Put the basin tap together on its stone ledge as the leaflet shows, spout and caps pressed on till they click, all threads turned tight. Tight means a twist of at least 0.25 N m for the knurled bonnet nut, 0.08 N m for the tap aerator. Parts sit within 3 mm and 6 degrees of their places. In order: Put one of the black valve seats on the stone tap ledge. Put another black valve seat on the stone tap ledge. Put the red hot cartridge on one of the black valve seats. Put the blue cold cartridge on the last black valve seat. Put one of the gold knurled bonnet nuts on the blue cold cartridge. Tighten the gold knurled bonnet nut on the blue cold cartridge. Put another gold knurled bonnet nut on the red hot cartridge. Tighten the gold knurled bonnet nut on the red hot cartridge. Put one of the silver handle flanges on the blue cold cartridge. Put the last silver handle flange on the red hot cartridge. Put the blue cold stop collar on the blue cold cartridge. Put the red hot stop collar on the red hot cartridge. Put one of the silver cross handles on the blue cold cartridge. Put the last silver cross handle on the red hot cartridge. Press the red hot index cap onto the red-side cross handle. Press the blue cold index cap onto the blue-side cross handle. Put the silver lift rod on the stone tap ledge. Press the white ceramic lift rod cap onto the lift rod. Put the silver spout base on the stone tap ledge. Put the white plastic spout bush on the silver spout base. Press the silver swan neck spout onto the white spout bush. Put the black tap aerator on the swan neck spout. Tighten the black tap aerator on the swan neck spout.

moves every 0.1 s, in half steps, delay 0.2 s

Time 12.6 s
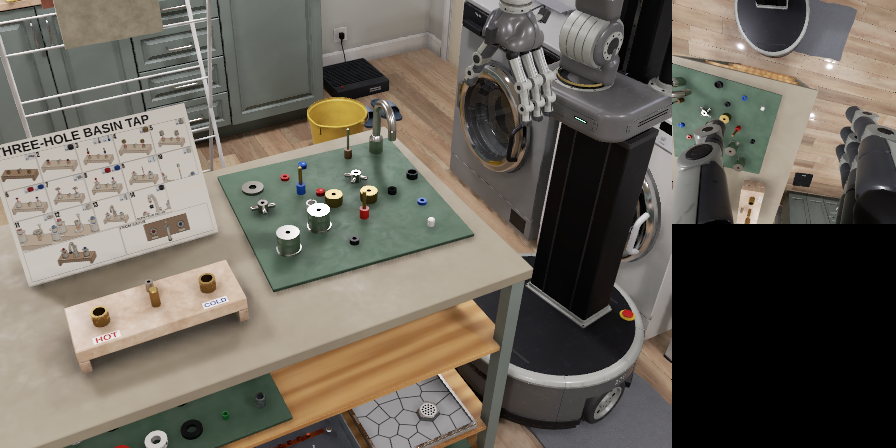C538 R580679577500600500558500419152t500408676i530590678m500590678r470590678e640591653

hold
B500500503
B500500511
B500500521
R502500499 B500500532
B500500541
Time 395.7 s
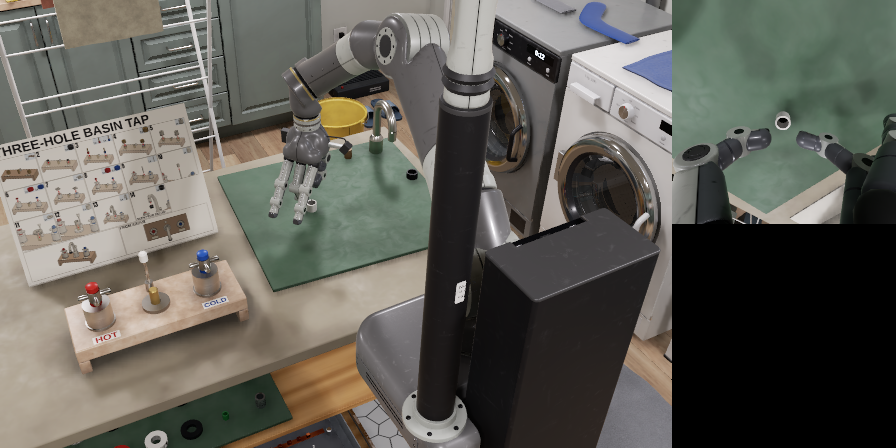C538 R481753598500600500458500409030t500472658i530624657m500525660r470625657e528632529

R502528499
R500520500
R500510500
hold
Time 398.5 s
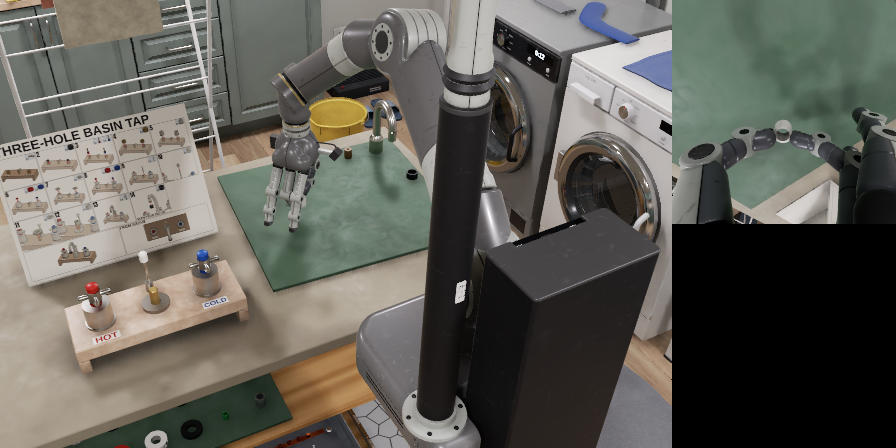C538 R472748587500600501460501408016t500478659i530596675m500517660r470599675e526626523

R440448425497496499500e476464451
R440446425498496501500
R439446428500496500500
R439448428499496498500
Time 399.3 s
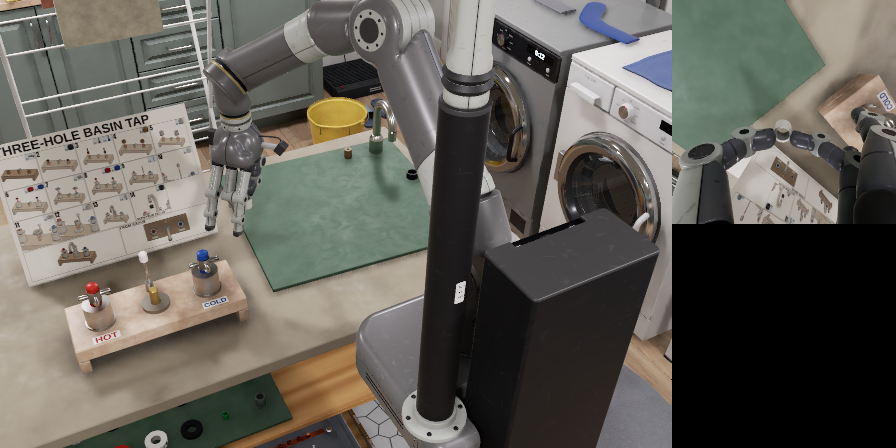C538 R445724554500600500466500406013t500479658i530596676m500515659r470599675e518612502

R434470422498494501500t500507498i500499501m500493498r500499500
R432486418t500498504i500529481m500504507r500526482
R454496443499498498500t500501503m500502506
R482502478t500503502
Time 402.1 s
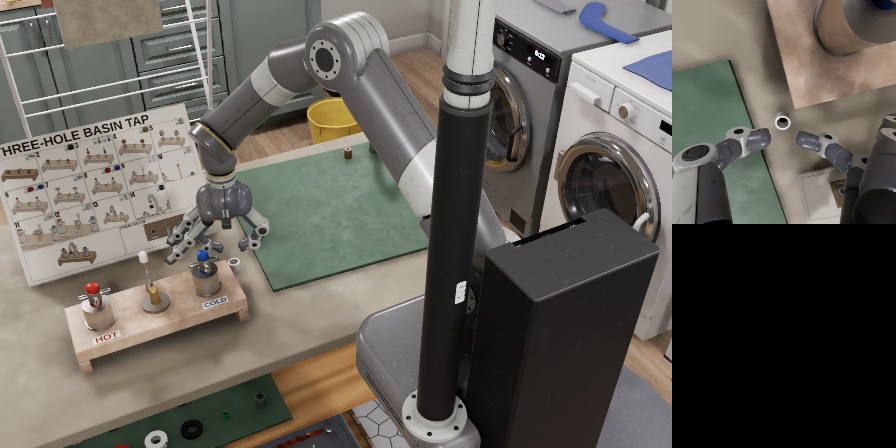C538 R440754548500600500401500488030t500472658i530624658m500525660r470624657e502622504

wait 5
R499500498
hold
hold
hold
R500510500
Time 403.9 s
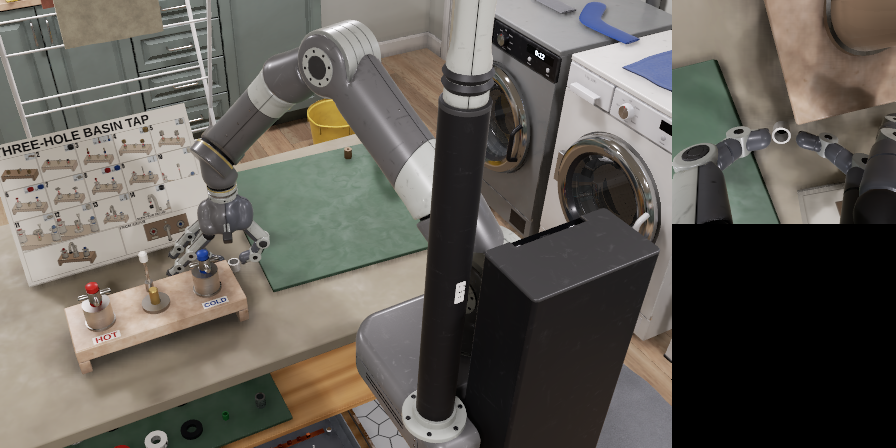C538 R439763548500600500401500488030t500472658i530624658m500525660r470624657e499626506

Rt500506500m500496500
Rt500507500m500495500
hold
Rm500495500
Rt500502500m500495500
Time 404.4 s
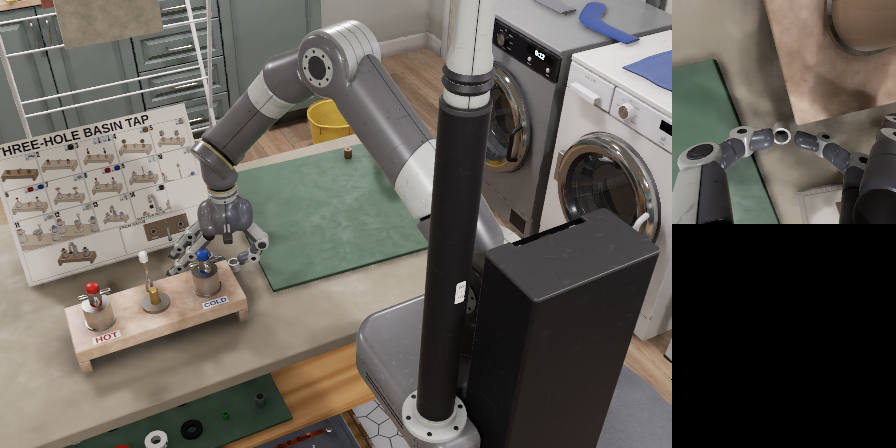C538 R439762548500600500401500488020t500477658i530624658m500521660r470624657e499626506

Rt500503499m500495500
Rt500499499m500499500
Rt500503497i500499501m500494496r500498502
Rt500506496i500495504m500487493r500495504
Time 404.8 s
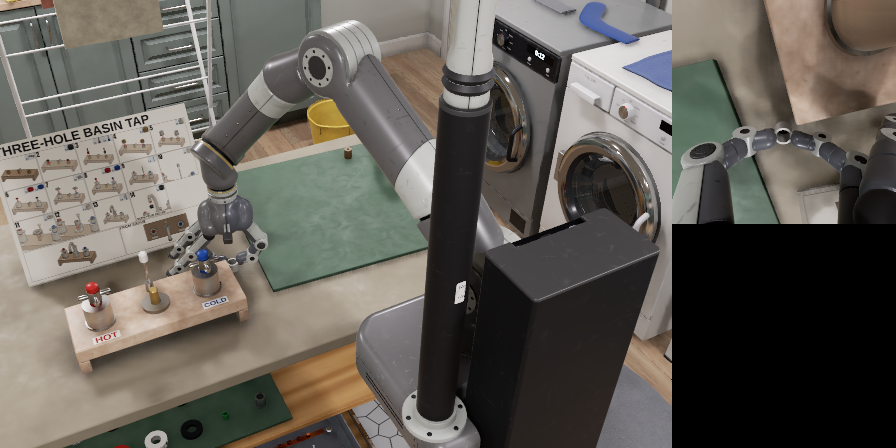C538 R439762548500600500401500488016t500479658i530624658m500518661r470624657e499626506

Rt500510495i500491507m500483491r500493506
Ri500492507m500484491r500492506
Rt500512494i500492506m500483491r500492506
Ri500492506r500492506
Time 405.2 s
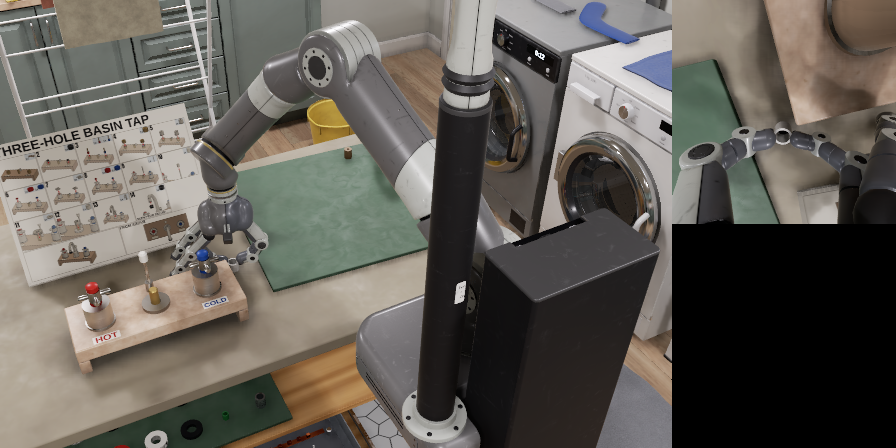C538 R439762548500600500401500488016t500478658i530618663m500517660r470619661e499626506

Ri500492505r500492505
Ri500492505r500492505
R500498500i500493504r500492505
R500486500i500493504r500492505
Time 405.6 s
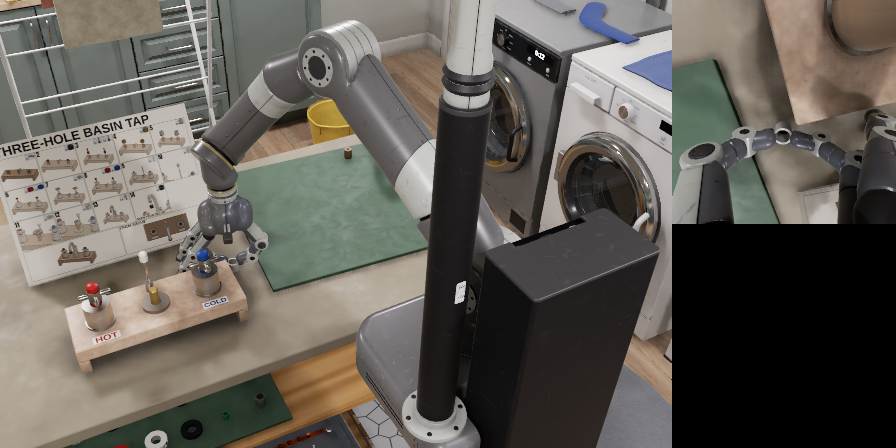C538 R439762548500600500401500488016t500478658i530607670m500518660r470608669e499626506

R499468498500498500500r500492504
R495442491500494500500i500496502r500492504
R491418487500490500500
R483406482500484500500i500497501r500496502
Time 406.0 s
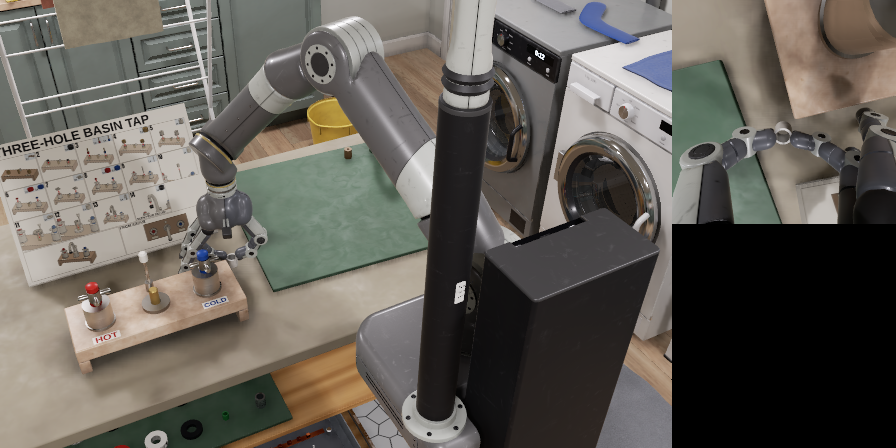C538 R439755547500600500401500486016t500478659i530600674m500518660r470598674e502623504

R481402476499480498500
R479404473499478498500i500497501
R475408470499476498500
R472424465499472498500
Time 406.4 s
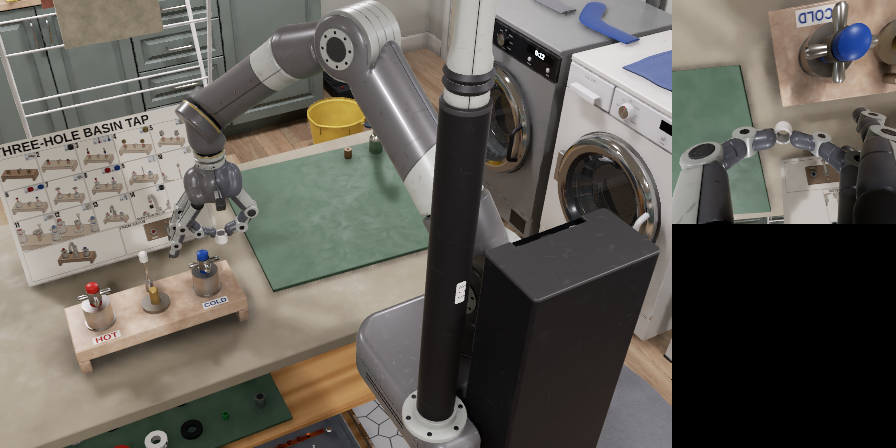C538 R435734542499600500404500472016t500478659i530597675m500518660r470595676e507614497

R467444459499466498500
R463466456500464500500
R465480455500466500500
R468490456499466498500
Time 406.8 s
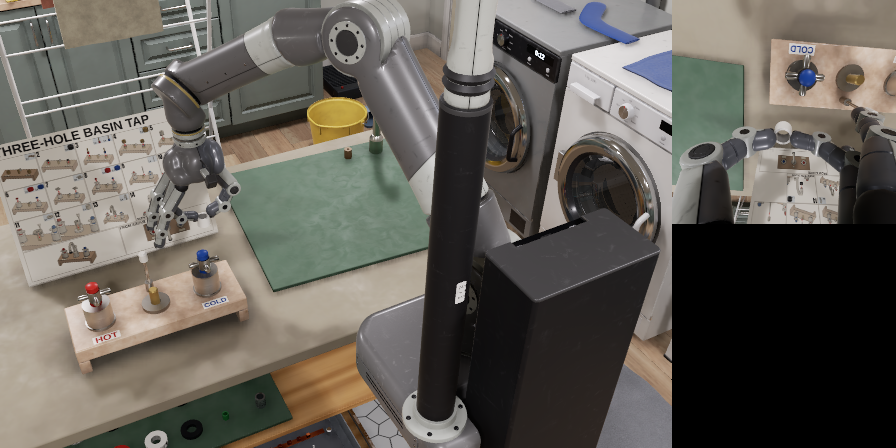C538 R428721533500600501414500449016t500478659i530596676m500518660r470595676e508611492

R466496457499464498500i500499501
R463500456498464501500
R466502457498466501500
R469504458500466500500
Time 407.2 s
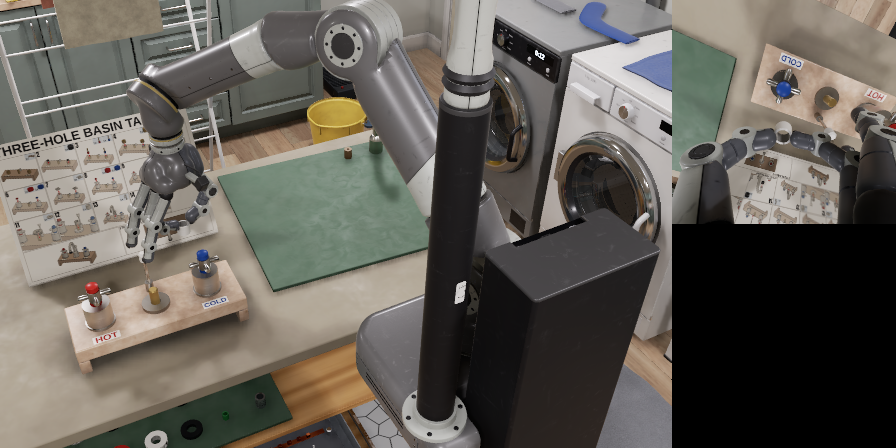C538 R421720523500600500431500427016t500478659i530595676m500518660r470595676e505612491

R465508455500466500500
R465510455501466502500
R466514457501466502500
R470530460500466500500
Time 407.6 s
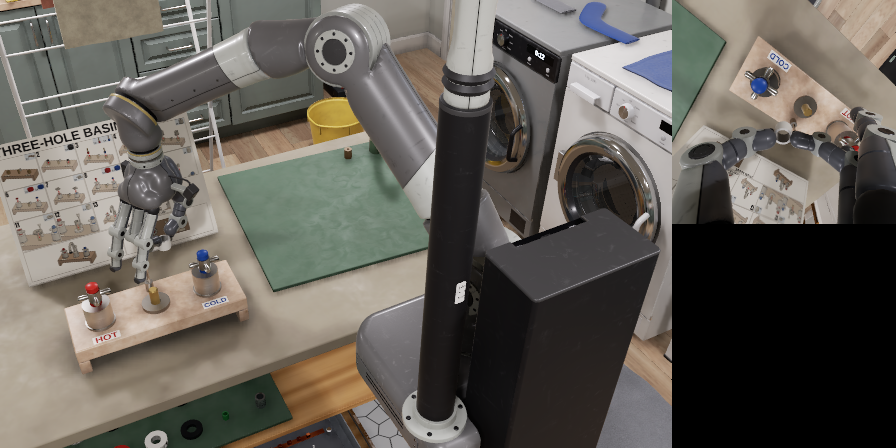C538 R413721514500600500453500412016t500478659i530595677m500518660r470595676e501614490

R471544463500470500500
R480544475500480500500
R492532489501490502500
R499516498
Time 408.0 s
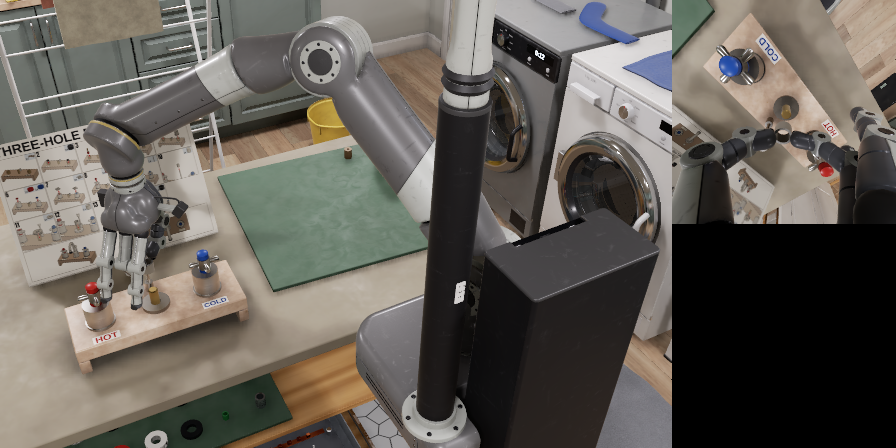C538 R407729506501600500473500404016t500478659i530595677m500518660r470595676e495619490

R502504499498500501500
R500500500
hold
hold
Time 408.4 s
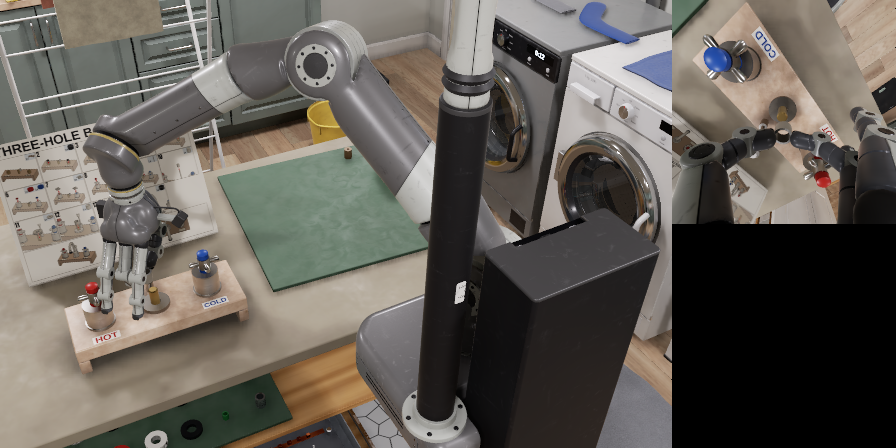C538 R407732505500600500475500403016t500478659i530595677m500518660r470595676e495619491

hold
hold
R506508499504500498500
R511516499506500499500
R509522500
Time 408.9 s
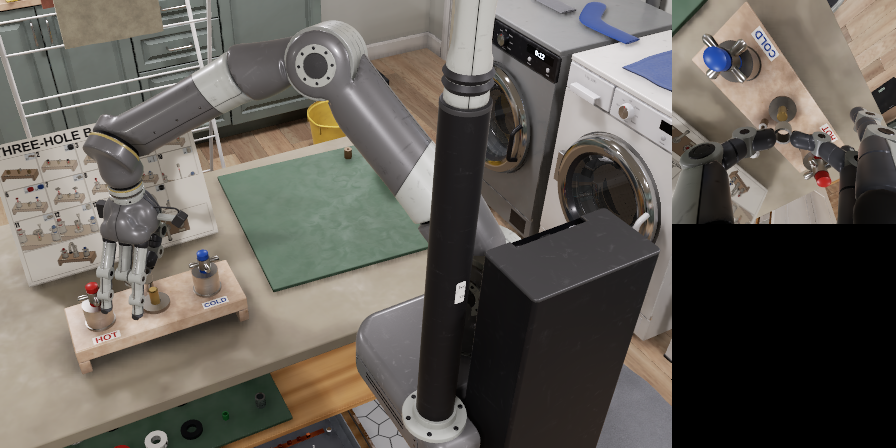C538 R407732505500600501474501403016t500478659i530595677m500518660r470595676e495619490

R507522501502500499500
R503522501
R501522497
R501530497
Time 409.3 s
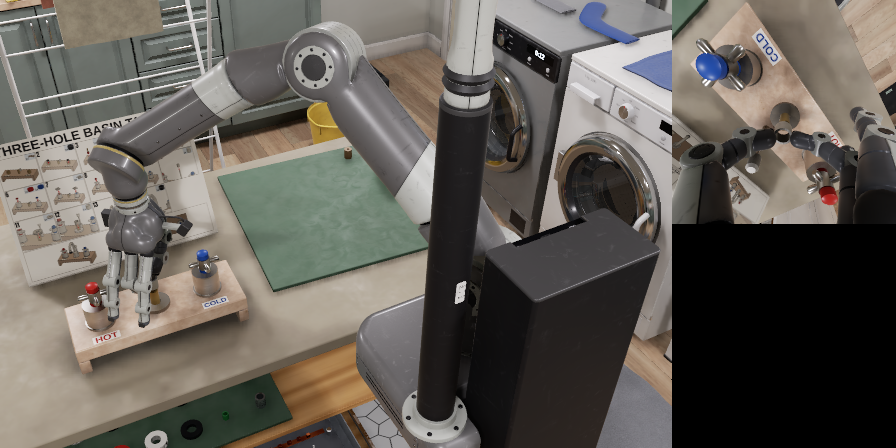C538 R409737506501600503474503403016t500478659i530595677m500518660r470595676e494620490

R500536500
R501532502
R501520502
R502510499
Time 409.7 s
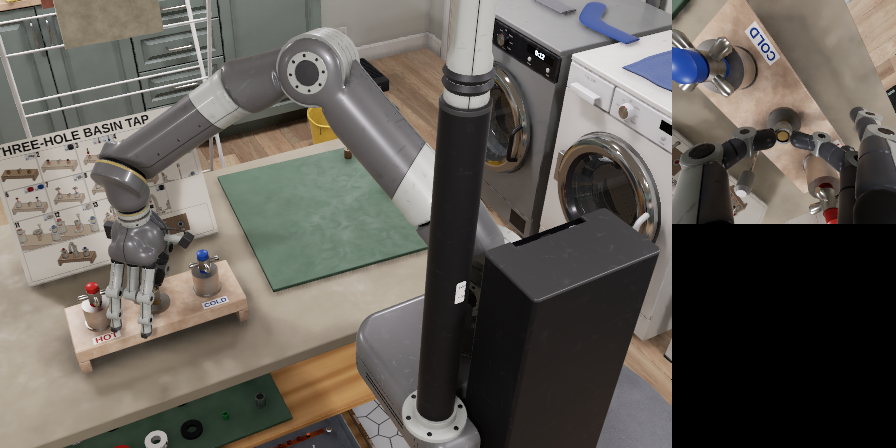C538 R409744505501600503474503403016t500478659i530595677m500518660r470595676e491623492

hold
R500500500
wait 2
Rt500506497m500491496
Rt500500499m500499500
Rt500498500m500501500
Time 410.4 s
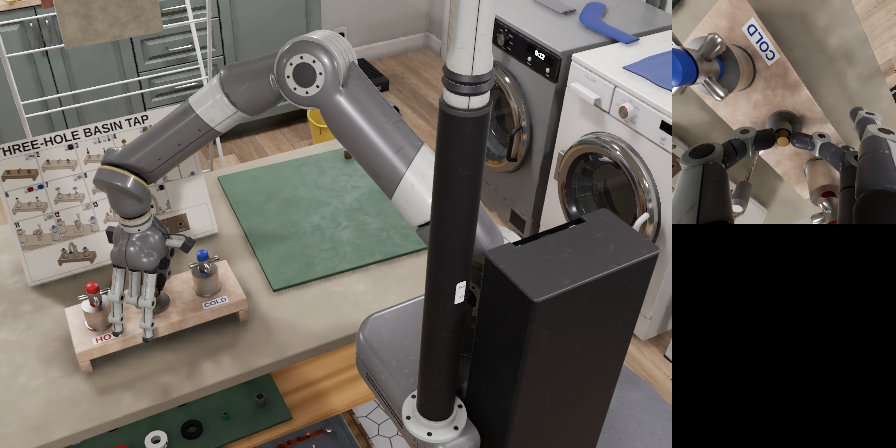C538 R409745505501600503474503403016t500478659i530595677m500518660r470595676e491623492

Rt500497500m500503500
Rt500496500m500505500
Rt500496500i500504498m500505500r500504498
Rt500498500i500516491r500516492
